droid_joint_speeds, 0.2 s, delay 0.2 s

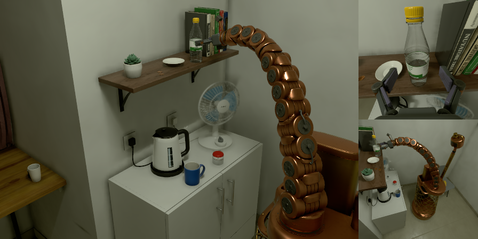R joints 117 10 3 10 36 16 141, -222 -694 648, -3 -97 -26, -100 3 0, 93. Torso joints 574. Camera 1157 373 1042, -68 -60 -42, -66 75 -2

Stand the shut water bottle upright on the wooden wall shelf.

[0.00, -0.10, 0.07, 0.10, -0.07, -0.01, -0.13, 0.00, 0.000]
